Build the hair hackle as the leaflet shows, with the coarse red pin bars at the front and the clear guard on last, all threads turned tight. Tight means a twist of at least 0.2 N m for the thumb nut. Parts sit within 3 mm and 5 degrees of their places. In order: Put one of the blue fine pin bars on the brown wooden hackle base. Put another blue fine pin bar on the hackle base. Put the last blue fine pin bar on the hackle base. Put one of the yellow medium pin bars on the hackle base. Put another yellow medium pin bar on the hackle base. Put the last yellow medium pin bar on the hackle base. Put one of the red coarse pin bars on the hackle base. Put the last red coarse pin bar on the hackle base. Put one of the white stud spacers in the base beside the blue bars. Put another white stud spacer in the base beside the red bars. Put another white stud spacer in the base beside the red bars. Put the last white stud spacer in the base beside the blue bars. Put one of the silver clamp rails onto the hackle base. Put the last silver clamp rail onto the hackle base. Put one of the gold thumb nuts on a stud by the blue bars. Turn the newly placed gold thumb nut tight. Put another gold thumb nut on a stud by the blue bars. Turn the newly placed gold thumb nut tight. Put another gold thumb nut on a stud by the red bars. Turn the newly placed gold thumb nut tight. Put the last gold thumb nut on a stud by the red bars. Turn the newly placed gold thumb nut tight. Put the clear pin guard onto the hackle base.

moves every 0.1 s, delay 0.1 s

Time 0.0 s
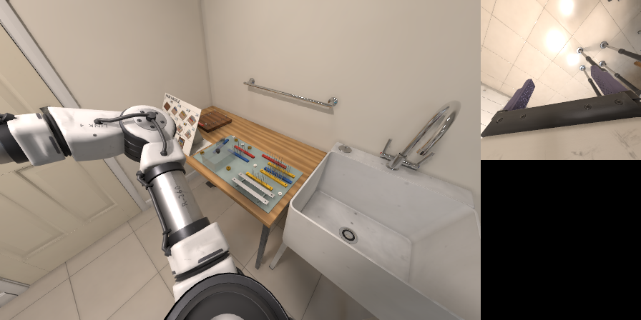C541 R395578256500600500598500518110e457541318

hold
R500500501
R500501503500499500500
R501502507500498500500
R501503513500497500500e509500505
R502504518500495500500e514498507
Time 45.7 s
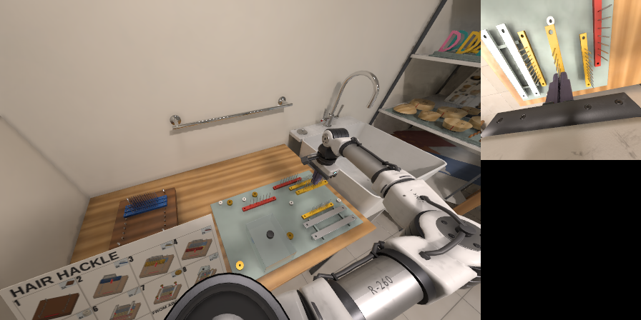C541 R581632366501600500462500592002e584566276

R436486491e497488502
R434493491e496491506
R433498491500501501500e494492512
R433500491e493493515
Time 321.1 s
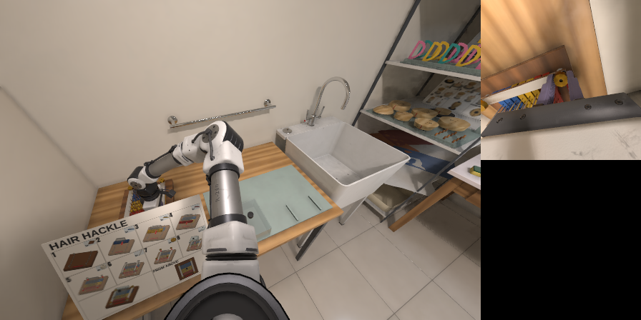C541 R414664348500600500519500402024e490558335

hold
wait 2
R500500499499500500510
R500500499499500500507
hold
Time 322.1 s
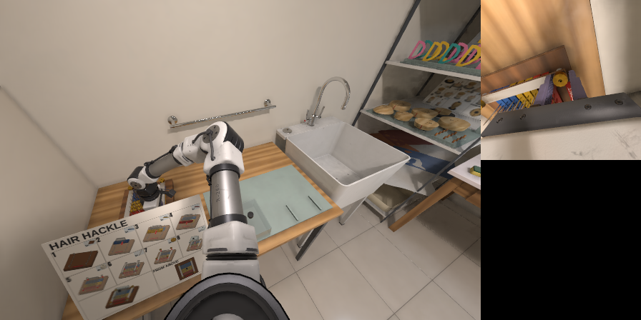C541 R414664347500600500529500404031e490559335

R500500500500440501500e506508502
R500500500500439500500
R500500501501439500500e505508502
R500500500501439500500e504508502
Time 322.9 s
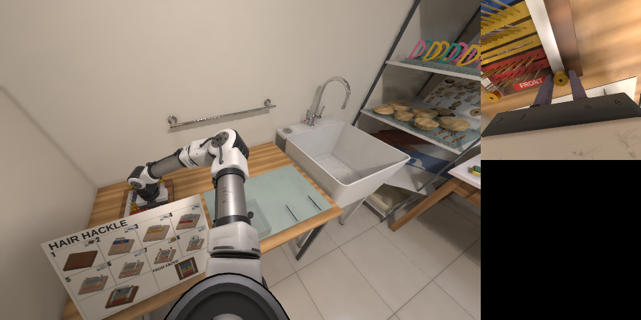C541 R414664348500600500593500538031e494565336

R500500500500438500500e503506501
R500501500500439500500e501506501
R500500500500439500500
R500500500500439500500e502503500
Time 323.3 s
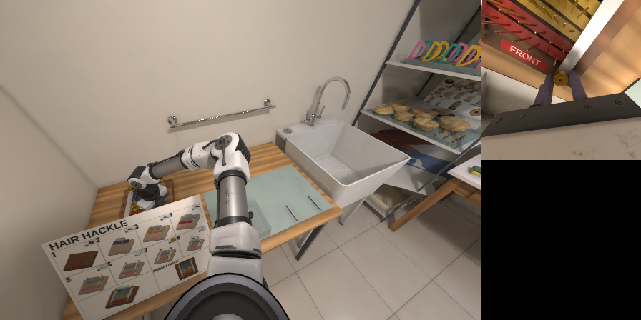C541 R414664347500600500533500594031e495568337

R500500500501439500500
R500500500501439500500e503502500
R500500500500439500500
R500500501500439500500e502502500
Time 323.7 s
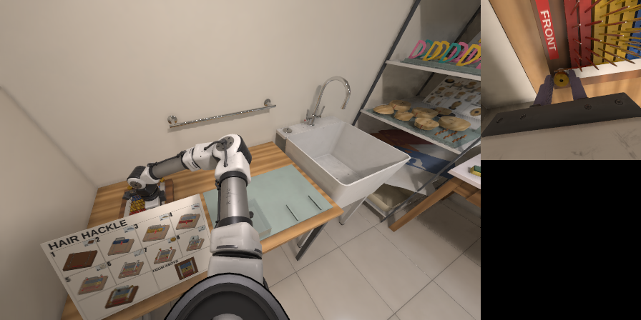C541 R414664347500600500442500582031e496570337

R500500500500439500500
R500500500500439500500e503501500
R500500500500439500500
R500500500501439500500e503501500
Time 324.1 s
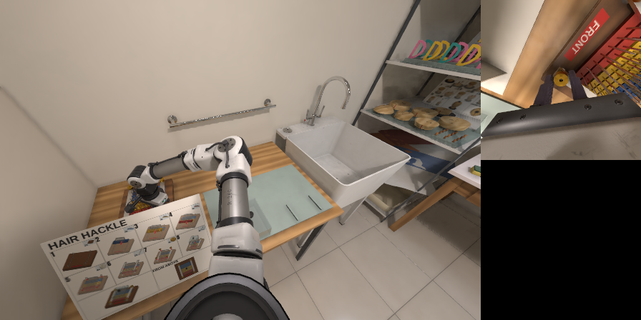C541 R414663347500600500402500522031e497571337

R500501500500439501500
R500500500500439501500e502501500
R500500500500439500500
R500499500501451500500
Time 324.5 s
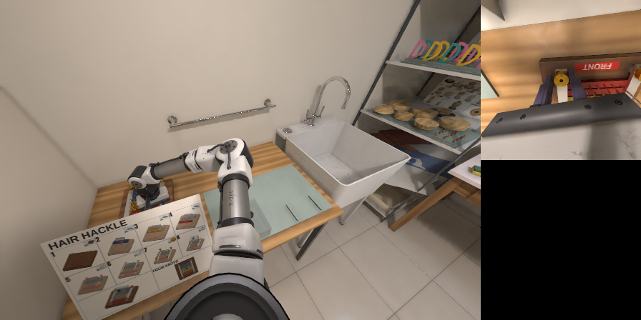C541 R414664347500600500426500433031e498573337

R500500500500474500500
R500500500500492500500
hold
R500500500
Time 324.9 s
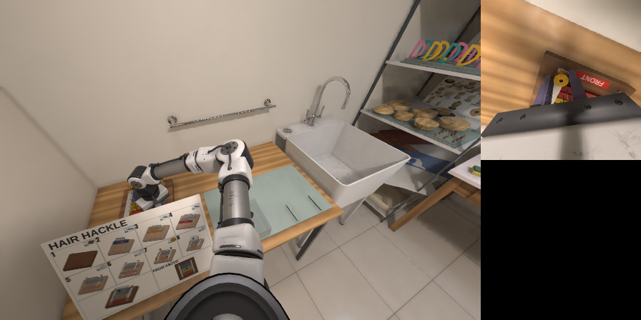C541 R414664347500600500443500418031e498574337

R500500500500500500469
Re498497500
R500500500
hold
hold
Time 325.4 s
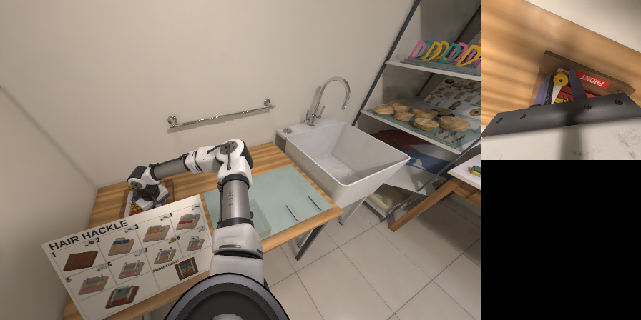C541 R414664347500600500444500417031e498573337

hold
R500500500500504500500
R500500500500524500500
R500500500500546500500e498498500
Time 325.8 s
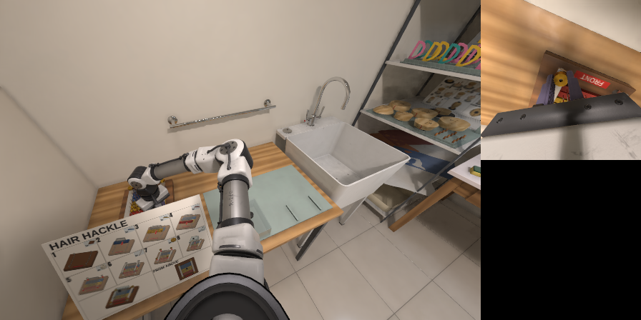C541 R414664347500600500440500420024e498574337

R500500500500558500500
R500500500500560500500e497496500
R500500500500561500500e497496500
R500500500499561500500e499493499
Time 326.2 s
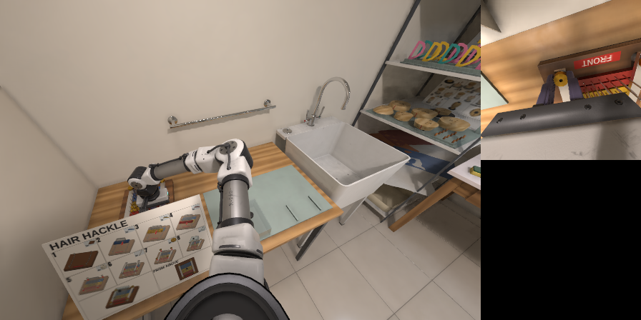C541 R414664347500600500403500475024e497573337

R501500500499561500500
R501500500499561500500e498498500
R501500500500562500500
R501500500500562500500e497496500
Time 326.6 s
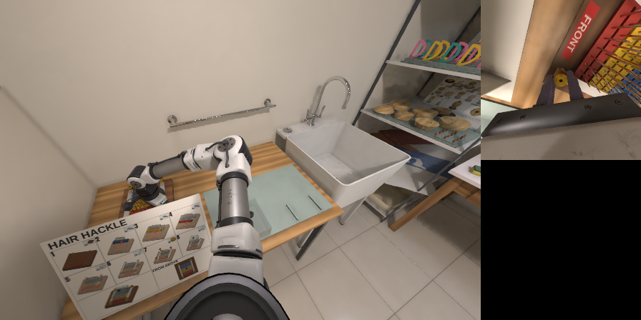C541 R414663347500600500417500556024e497570337

R501500500499561500500e498494499
R501500500499561500500
R501501500499561500500e498497500
R501501500499561500500
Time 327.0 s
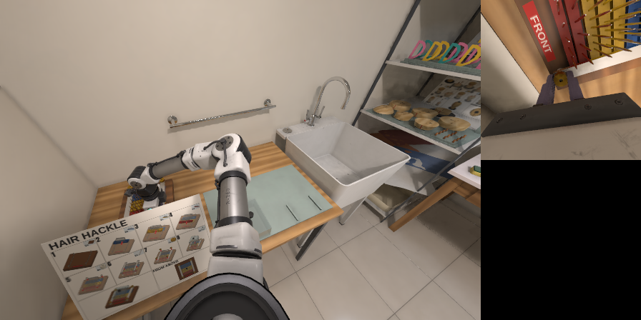C541 R414663347500600500487500599024e496568337

R501501500499561500500e497493499
R501501500499561500500
R501501499499561500500e497494499
R501501499499562500500
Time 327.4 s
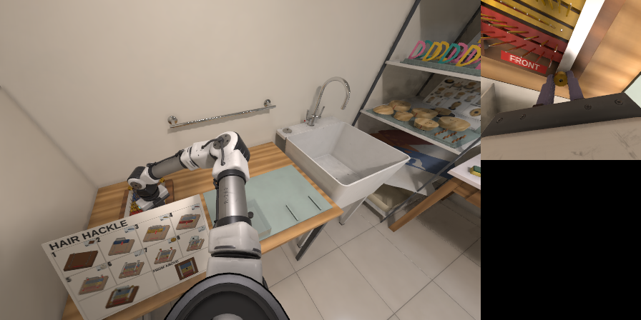C541 R414664348500600501566500575024e495567337

R501501499499562500500e497493499
R501501499499561501500
R500501499499561501500e497491498
R500501499499561501500
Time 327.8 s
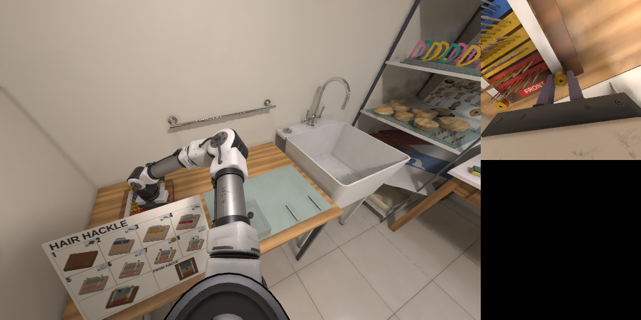C541 R414664348500600501599500490024e493564336

R500501499499561501500e496491498
R500501499499561501500
R500501499499561500500e495491498
R500501499499557500500
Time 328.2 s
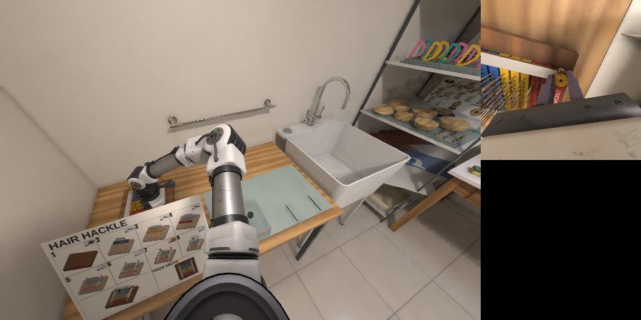C541 R414664348500600500567500425024e492561336

R500501499499538500500
hold
hold
hold
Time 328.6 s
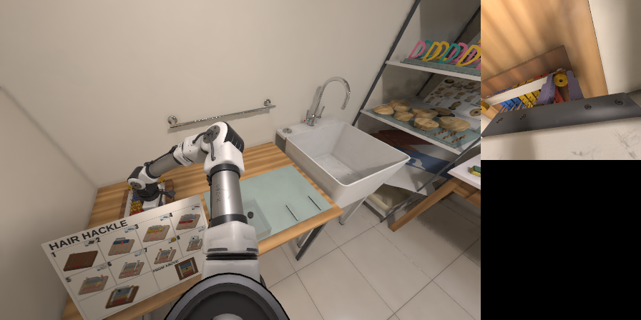C541 R414664348500600500518500402024e490559335

R500501499500500500510
R500501499500500500507
hold
hold
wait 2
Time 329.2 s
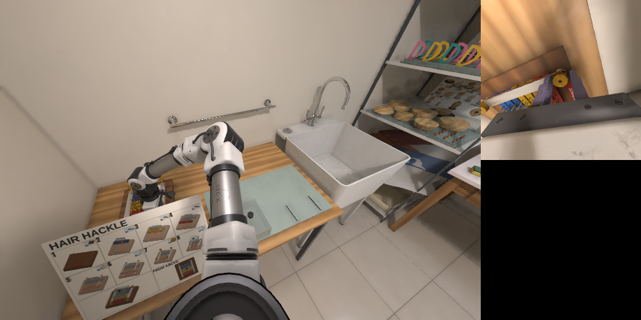C541 R414664347500600500518500402031e490559335

R500499501500487500500
R500499501500464500500e504504501
R500500501500446500500
R500501500500439500500e505508502
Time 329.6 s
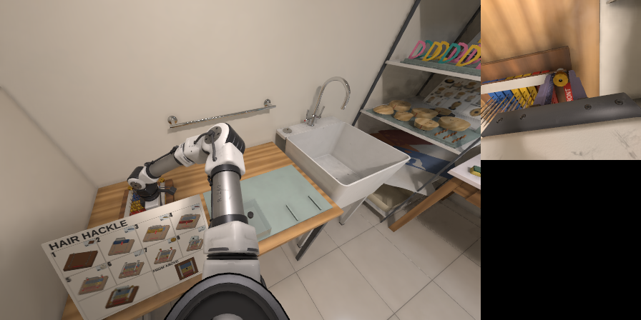C541 R414664347500600500547500412031e491560335

R500500500500438500500
R500500500500438500500e504508502
R500500500500438500500e504506501
R500500500500438500500
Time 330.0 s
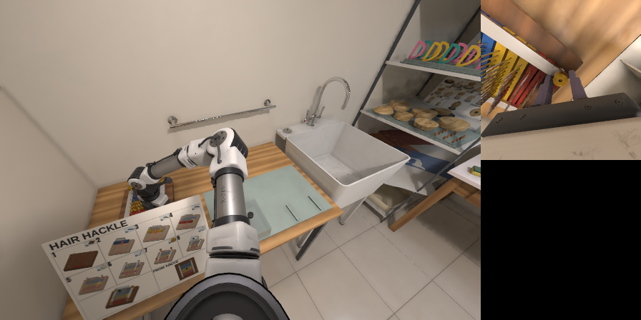C541 R414665347500600500597500477031e493564336

R500500500500438500500e504507501
R500500500500438500500
R500500500500438500500e503506501
R500500500501438500500e502506501
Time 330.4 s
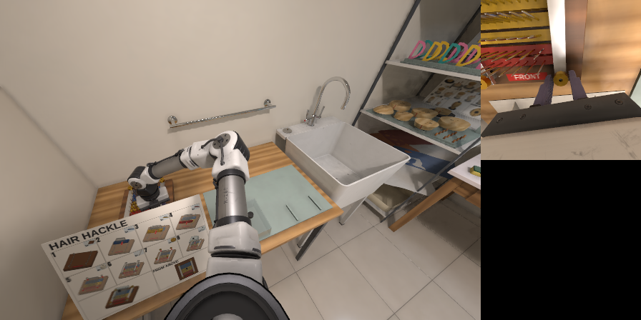C541 R414664347500600500581500559031e495566337

R500500500501438500500e503503500
R500500500500439500500
R500500500500439500500e501506501
R500500500500438500500e501504501
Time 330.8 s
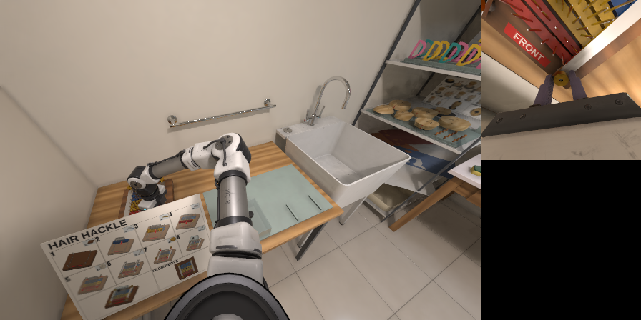C541 R414663347500600500509500600031e496568337

R500500500501438500500
R500501500500438500500e502503500
R500500500500438500500
R500500501500438500500e501502500
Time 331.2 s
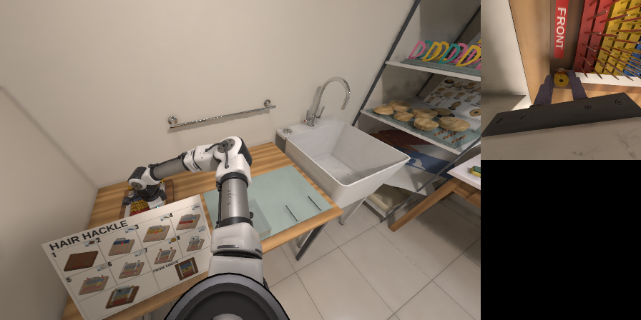C541 R414664347500600500430500572031e497571337

R500500500500438500500
R500500500501438500500e502501500
R500500500501451500469
R500500500500474500500
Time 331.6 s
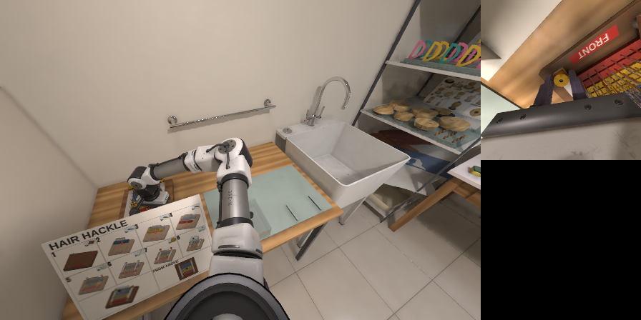C541 R414664347500600500401500489031e497572337

R500500500500492500500
hold
hold
hold
R500500500500513500500
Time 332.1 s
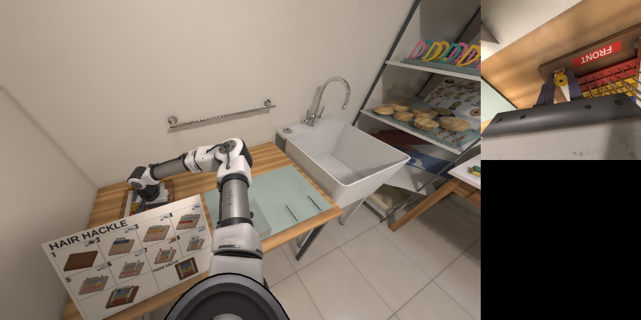C541 R414664347500600500402500482024e497572337

R500500500500534500500e499498500
R500500500500551500500e498496500
R501500500500558500500e498496500
R501500500499559500500e500495499
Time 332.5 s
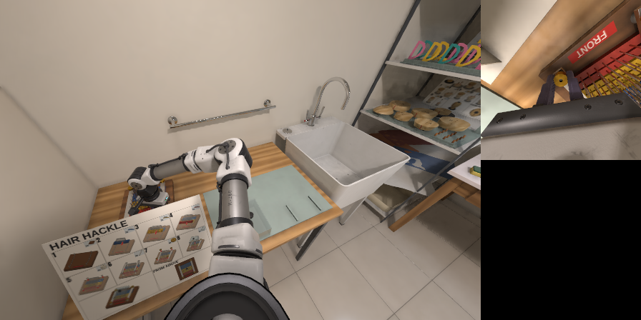C541 R414665347500600500402500521024e497573337

R501500500499559500500
R501500500500559500500e498497500
R501500500500559500500e499495500
R501500500499559500500
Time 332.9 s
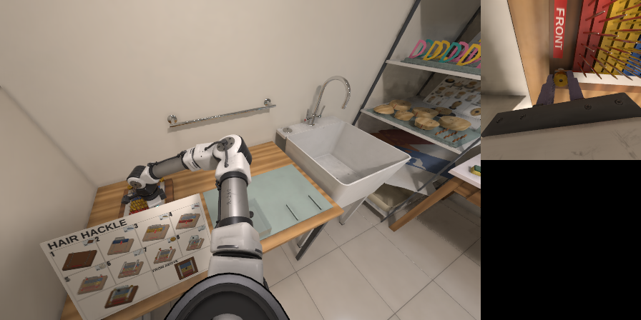C541 R414665347500600500457500590024e496570337

R501500500499560500500e499494499
R501500500499560500500
R501500500499559500500e499493499
R501500500499559500500
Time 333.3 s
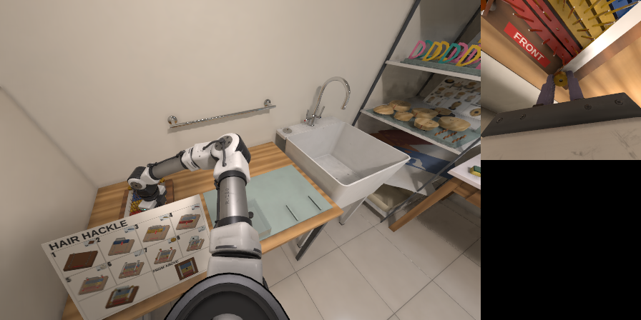C541 R414664347500600500527500596024e495568337

R501500500499559500500e499493499
R501500499499559500500
R501500499499559500500e498493499
R500500499499554500500
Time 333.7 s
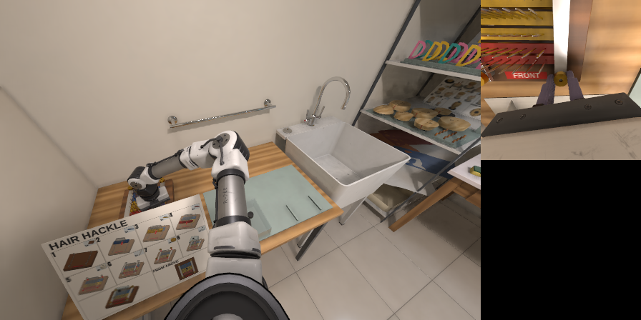C541 R414664348500600500588500547024e494566337

R500500499499545500500
R500500499499537500500e499495499
R501500499499534500500
R501500500500534500500
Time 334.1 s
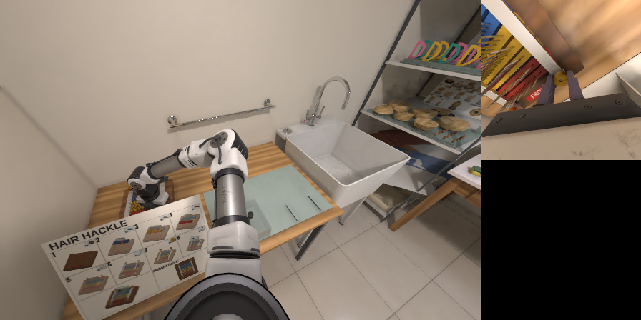C541 R414664347500600500599500484024e493564336

R500500500500534500500e499495499
R500500500500527500500
R500500500500515500500
R500500500500506500500
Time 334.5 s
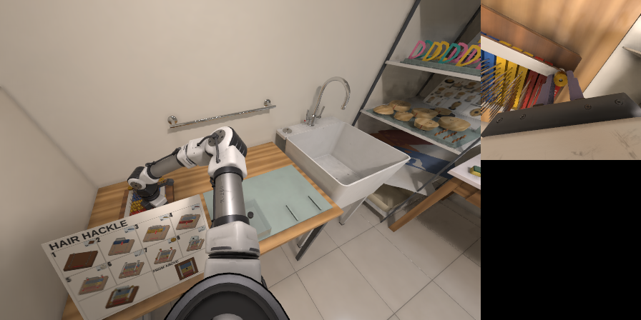C541 R414664347500600500584500446025e492563336

hold
hold
R501500500500502500510
R501500500500502500507
hold
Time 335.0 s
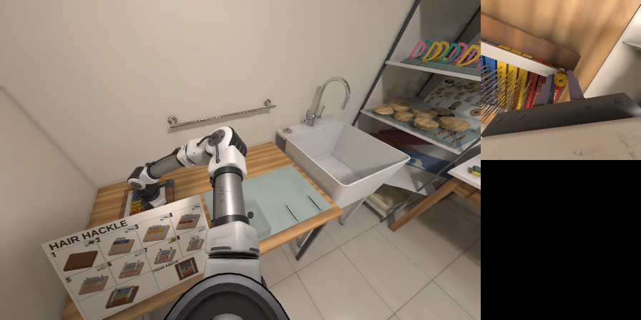C541 R414664347500600500582500442025e492563336

hold
R500496500
R500490500
R503480502
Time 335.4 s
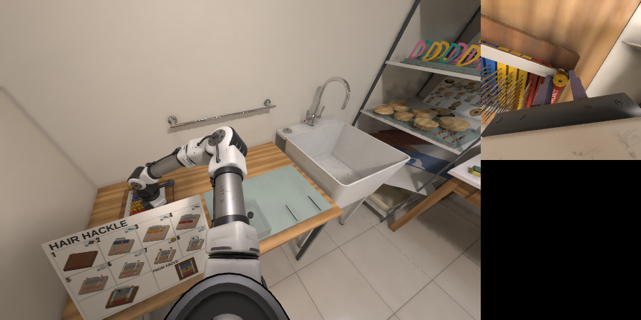C541 R414664347500600500581500441032e493562336

R509469505e513479496
R521463513500500500510e524476495
R534464522e534478494
R546471529e542483493
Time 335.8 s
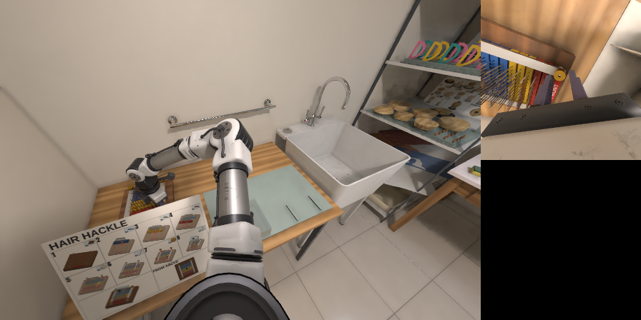C541 R418653350500600500581500441032e498555335

R551479533e546493493
R553486535e548506494
R554492535e545509493
R556496534e539504491
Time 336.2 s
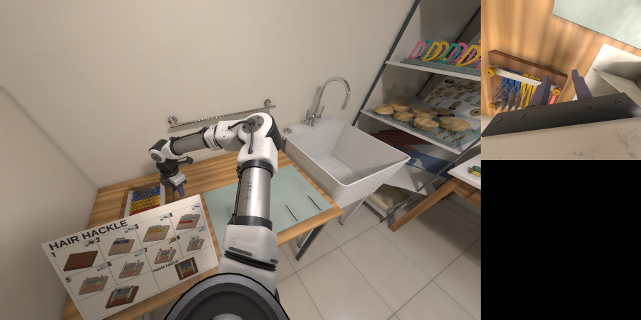C541 R437643362500600500581500441042e516552332

R558498531e537502489
R560499525e537501487
R562500520e538500484
R563501510e539496480
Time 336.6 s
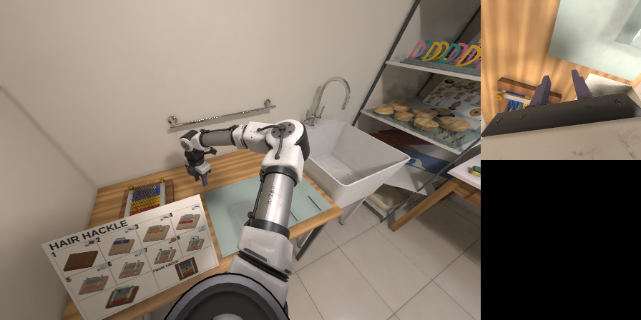C541 R460642374500600500581500441042e532554328

R564501499e542493474
R561501484
R557501471e549501464
R550502461e549503460
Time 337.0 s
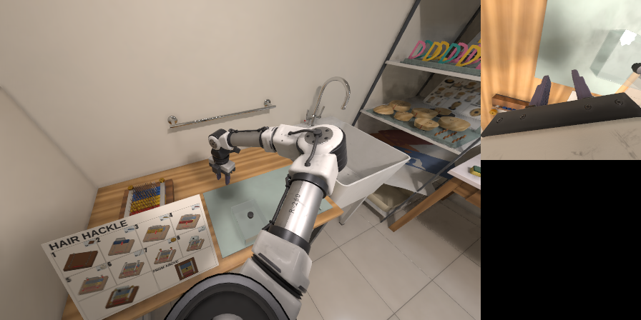C541 R488643373500600500581500441042e553552314

R545504454e543497457
R538505449e540500455
R533506446e538506453
R526507450
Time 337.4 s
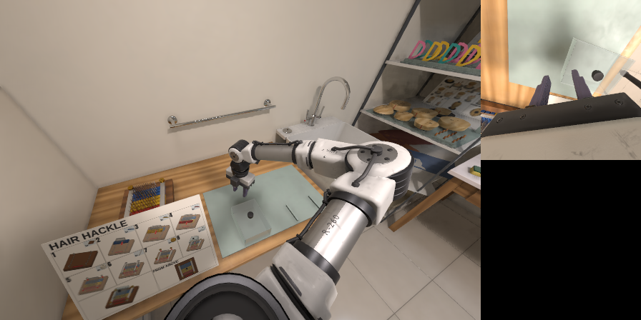C541 R504644357500600500581500441042e567552301

R520509458
R512510471
R506511485
R502509496
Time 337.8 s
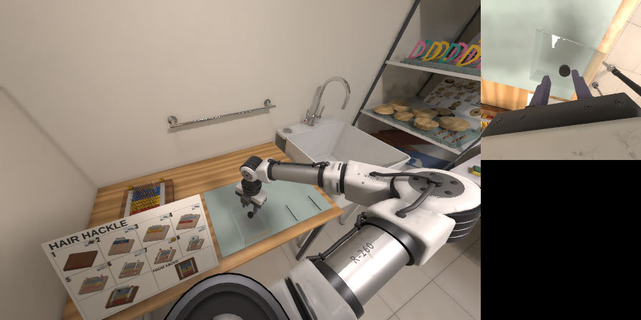C541 R512647340500600500581500441042e577553287

R500505500
R500502500
hold
hold
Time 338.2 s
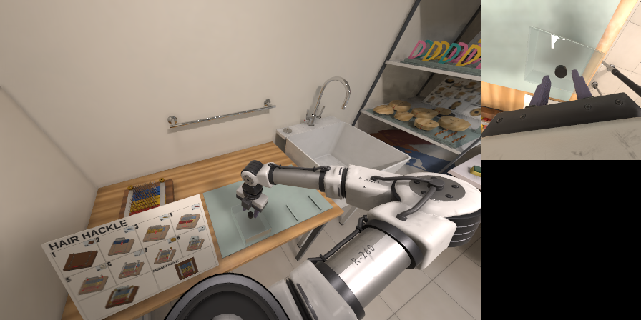C541 R513649339500600500581500441042e577555286

R500505501
R501510501
R501515501
R501516501e500508505
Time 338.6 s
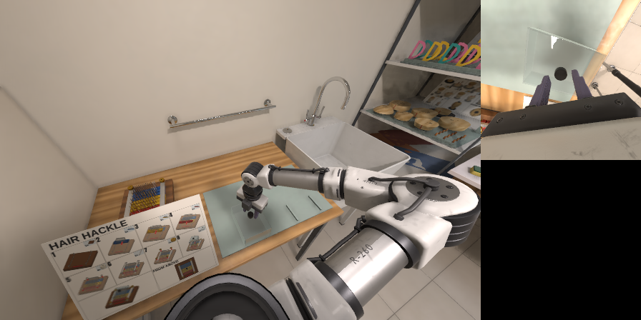C541 R513652339500600500581500441042e577556287

R500514500e499505505
R500510500501500500460
R500505500501500500460
R500502500500500500460
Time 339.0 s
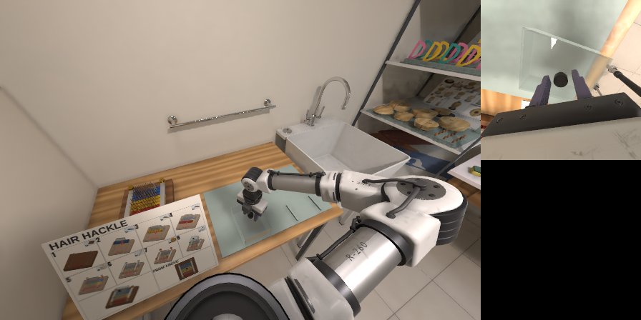C541 R513657339500600500581500441042e577559289

R500500500
R500500500500500500462
hold
R500499500
